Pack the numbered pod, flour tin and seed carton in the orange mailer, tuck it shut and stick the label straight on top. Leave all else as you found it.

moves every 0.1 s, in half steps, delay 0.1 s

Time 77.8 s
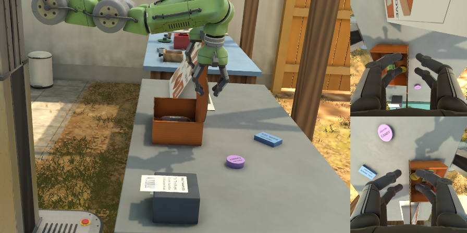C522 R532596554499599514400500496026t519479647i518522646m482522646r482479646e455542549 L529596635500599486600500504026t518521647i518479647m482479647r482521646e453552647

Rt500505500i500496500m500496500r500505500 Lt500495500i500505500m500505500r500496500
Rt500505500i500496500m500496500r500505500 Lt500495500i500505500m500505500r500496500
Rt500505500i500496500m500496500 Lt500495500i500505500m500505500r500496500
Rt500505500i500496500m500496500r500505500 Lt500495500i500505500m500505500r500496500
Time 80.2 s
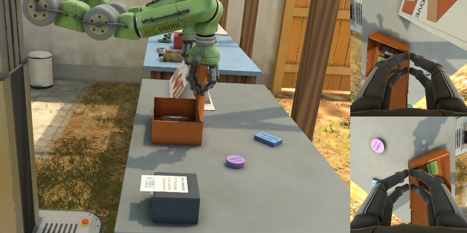C522 R527597554506599513409500541000t519495647i518509646m482509646r482495646e447549550 L524596633507599488588499548000t518507647i518494647m482493647r482507646e445555646

R485498510500538500500 L484500490498462500500
R484498512500538500500 L484498490500462500500
R484498512502536500500 L486500490500462500500
R486498512502536498500 L486500488500464498500
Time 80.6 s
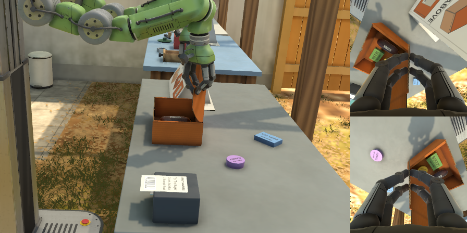C522 R525596556509599511424500565000t519495647i518509646m482509646r482495646e443552551 L522596632510599491571499571000t518507647i518494647m482493647r482507646e441556645

R486500512502538498500 L486500488497464496500
R484500514501538496500 L486500488497462496500
R484500514501536496500 L484500486499462496500
R484502514501536496500 L484502486499464494500
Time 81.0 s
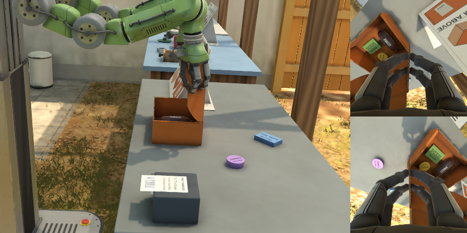C522 R522597559515599508444502583000t519495647i518509646m482509646r482495646e438556552 L519597629515599494548498587000t518507647i518494647m482494647r482507646e436557644

R482502513503536493500 L484502486497464492500
R480502515503536492500 L482504486497464490500
R480504515503536490500 L480506485498464488500
R478506513504534487500 L478506485496466486500
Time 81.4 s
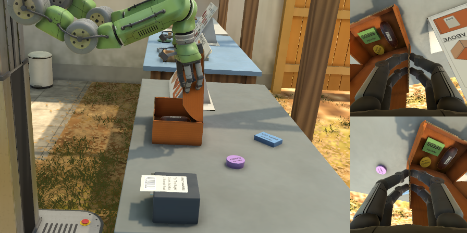C522 R519597561521598505466502594000t519495647i518509646m482509646r482495646e433560553 L516597626522598497526497596000t518507647i518494647m482494647r482507646e431559643

R478508513506532485500e476514501 L478508487496468484500i500517492m500516492e460528500
R476510514506532483500 L476510487495468482500
R473514512507532479500 L474514486495470480500
R471518510509528475500 L472518488494472475500
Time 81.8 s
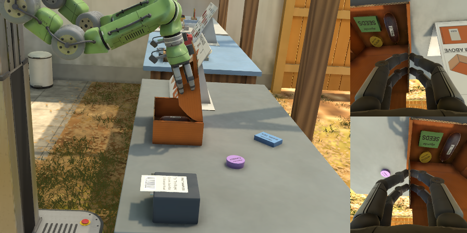C522 R514600564535594502493501600000t519495647i518509646m482509646r482495646e419567554 L511600623535594501499499600000t518507647i518493647m482494647r482508646e419566644

R469522510508522473500 L470522488494476471500
R467526507508518469500 L468526490496482468500
R466532503505512465500 L467530495497490466500
R468534501503506463500 L467534497499496464500
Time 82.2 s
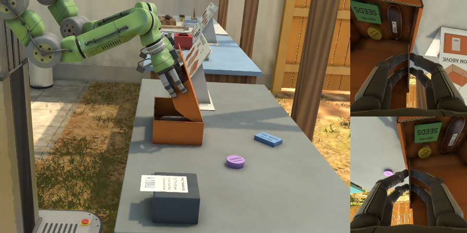C522 R508604565556583500506496600000t519495647i518509646m482509646r482495646e400573551 L505605621555583504486505599000t518507647i518493647m482494647r482507646e402572648

R468538501503500463500 L467538499501500462500
R471540498501496462500 L470540500505504461500
R473540496497494462500 L474540504507506463500
R477538495495492466500m500484492r500514493 L476538503507508467500
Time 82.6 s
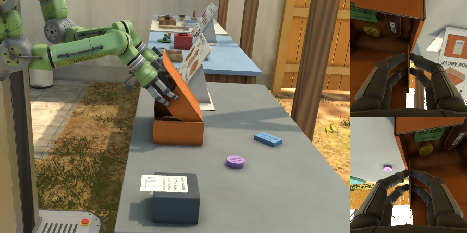C522 R502612565576565502503494600000t519495647i518509646m482509646r482495646e380574546 L500612621576565505488506599000t518507647i518493647m482494647r482507646e386575657

R481536495494492471500 L480534503508508471500
R487526496495494478500 L488524502507506479500
hold
L498502500502502498500
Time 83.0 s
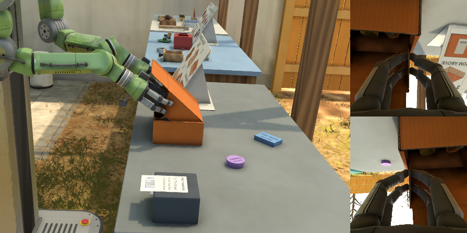C522 R500616564585553503498497600000t519495647i518509646m482509646r482495646e372574545 L497617622585553504493503600000t518507647i518493647m482494647r482507646e380575661

L500500500
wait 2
Rt500506498i500492497m500492497r500507497
Rt500499500i500499500m500499500r500501500
Ri500501500m500501500r500499500
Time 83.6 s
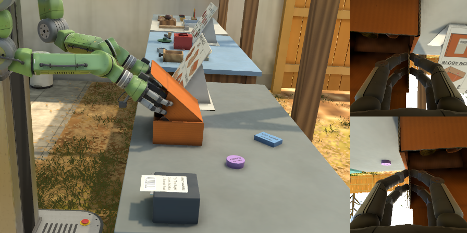C522 R500616564585553503498497600000t519495647i518509646m482509646r482495646e372574545 L497617622585553504494502600000t518507647i518493647m482494647r482507646e380575661

Rt500499500i500502500m500502500r500499500
Rt500499499i500503499r500498499
Rt500498500i500503500m500503500r500497500
Rt500489499i500508500m500508500r500490500
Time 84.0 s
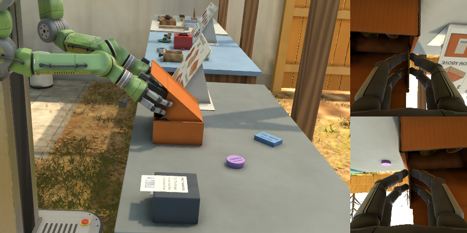C522 R500617564585553503498497600004t519492647i518512646m482512646r482492646e372574545 L497617622585553504494502600000t518507647i518493647m482494647r482507646e380575661

Rt500482499i500513501m500514500r500485500
Rt500483498m500511500r500487500
Rt500493500i500506500m500506500
Rm500501500
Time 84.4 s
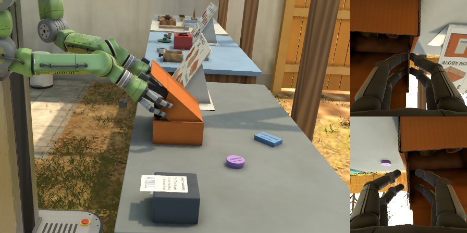C522 R500617564585553503498497600033t518474646i518524647m482523646r482478646e372574545 L497617622585553504494502600000t518507647i518493647m482494647r482507646e380575661

Rt500503501
hold
hold
R488492500
R465480499
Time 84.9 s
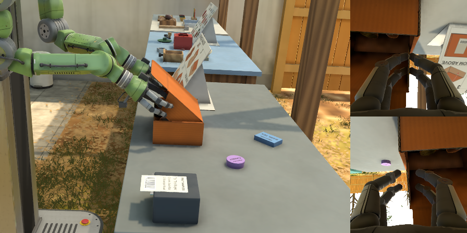C522 R499616564585553503498497600030t518477647i518523646m482523646r482477646e371573544 L497617622585553504494502600000t518507647i518493647m482494647r482507646e380575661

R449470499494498499500
R443466500486492498500
R450468501477486497500
R460476504471484496500
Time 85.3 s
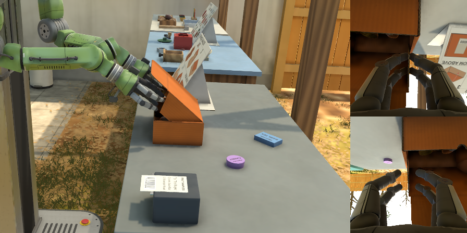C522 R489610564585553503494504600030t518477647i518523646m482523646r482477646e362568538 L497617622585553504494502600000t518507647i518493647m482494647r482507646e380575661

R471484506467482497500
R477488505467482497500
R478488505467482497500
R477490505467482497500
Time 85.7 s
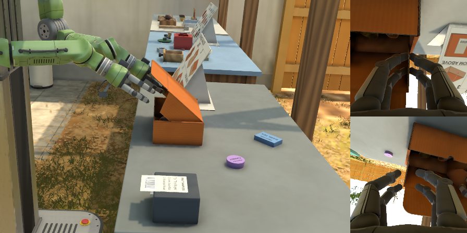C522 R483607565586551502483525595030t518477647i518523646m482523646r482477646e359565533 L497617622585553504494502600000t518507647i518493647m482494647r482507646e380575661

R477488505467482497500
R478488505467482497500 Lt500486493m500515493r500484492
R481488507467482497500
R481488509467482497500
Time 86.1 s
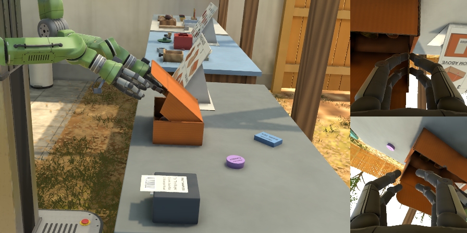C522 R477604566587549501470551581030t518477647i518523646m482523646r482477646e359562523 L497617622585553504494502600000t518507647i518493647m482494647r482507646e380575661

R483486508467482497500
R485484510467482497500
R488482514467482497500
R490482518467482497500
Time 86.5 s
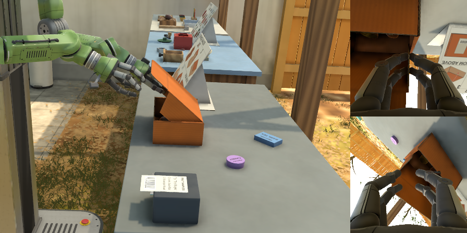C522 R474601568588547501462569561030t518477647i518523646m482523646r482477646e363560515 L497617622585553504494502600000t518507647i518493647m482494647r482507646e380575661

R495480521467482497500
R499476524467482497500
R506472529467482497500
R513468535467480497500
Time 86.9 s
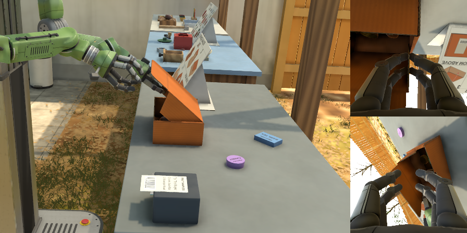C522 R473596573589546502457583536030t518477647i518523646m482523646r482477646e371560512 L497617622585553504494502600000t518507647i518493647m482494647r482507646e380575661

R520466542467480497500
R523464545467482497500
R530472542469484498500
R537490535476488499500
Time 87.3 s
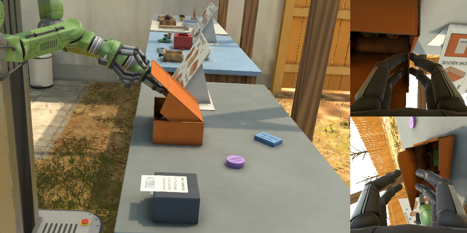C522 R477588582590544503456589509030t518477647i518523646m482523646r482477646e377564518 L497617622585553504494502600000t518507647i518493647m482494647r482507646e380575661

R542506522486492498500
R538518511
R527520502
hold
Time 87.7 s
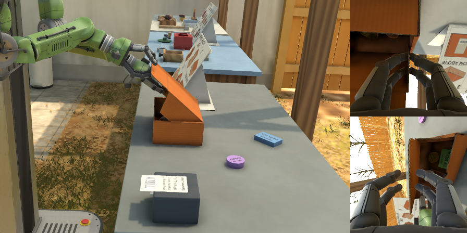C522 R485590586590544503456590498030t518477647i518523646m482523646r482477646e379567525 L497617622585553504494502600000t518507647i518493647m482493647r482507646e380575661

hold
hold
Rt500505500i500495500m500495500r500505500 Lt500493497i500509496m500508497r500492496
Lt501500500i500501500m500501500r500499500
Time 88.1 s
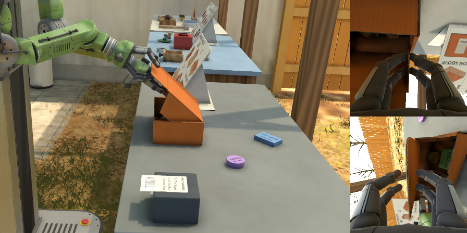C522 R487591586590544504456590499029t518478647i518523646m482522646r482478646e379567527 L497617622585553504494502600000t518507647i518493647m482493647r482507646e380575661

Rt500505500 Lt500501500i500499500m500499500r500501500
Rt500505500i500495500m500495500r500505500 Lt500501500i500498500m500498500r500501500
Rt500505500i500495500m500495500r500505500 Lt500501499m500498499r500502499
Rt500505500r500505500 Lt500502500i500497500m500497500r500502500
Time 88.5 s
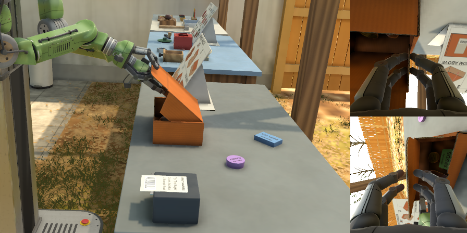C522 R487591586590544504456590499016t519485647i518517646m482516646r482484647e379567527 L497617622585553504494502600002t519509647i518491647m482491647r482510646e380575661

Rt500505500i500495500m500495500r500505500 Lt500508500i500491500m500492500r500509500
Rt500499500i500495500m500495500r500505500 Lt500515499i500486500m500487500r500514500
Ri500495500r500505500 Lt500521498i500483500m500483500r500518500
Rt500498500i500495500m500495500r500501500 Lt500519499i500482500m500481500r500519500
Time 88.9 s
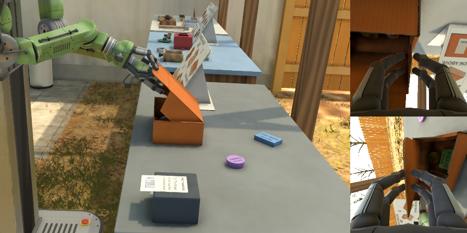C522 R487591586590544504456590499009t519486647i518511647m482511647r482488647e379567527 L497617622585553504494502600029t519524646i518479647m482480647r482522646e380575661

Ri500495500m500495500 Lt500516500i500481499m500481499r500519500
Ri500495500m500495500 Lt500514501i500481500m500481500r500519500
Rt500501499i500499499m500499499r500502499 Lt500516501i500481500m500481500r500519500
Rt500509497i500490495m500490495r500513495 Lt500517500i500481500m500480500r500519500
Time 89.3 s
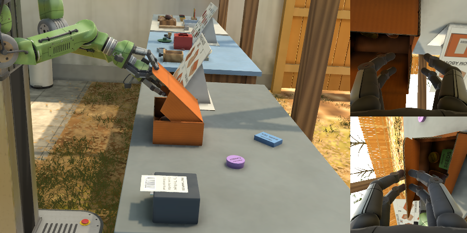C522 R487591586590544504456590499004t519486647i518506647m482506646r482488647e379567527 L497617622585553504494502600071t519544647i518458647m482458647r482544647e380575661

Rt500516493i500481489m500481489r500524489 Lt500517500i500481500m500481500r500519500
Rt500519490i500475484m500475484r500530483 Lt500514500i500485500m500485500r500514500
Rt500517491 Lt500509500r500508500
Rt500516492 Li500496499m500496499
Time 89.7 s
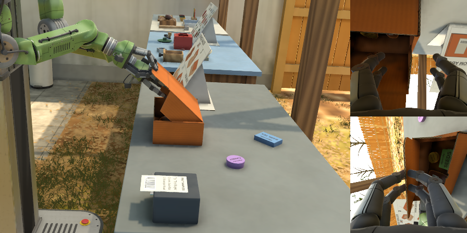C522 R487591586590544504456590499000t519491645i518504644m482504644r482491646e379567527 L497617622585553504494502600109t519563647i518438647m482438647r482562647e380575661

Ri500476486m500476486r500527484
Lt500499500
Lt500499500
hold
L498498500
L496496501
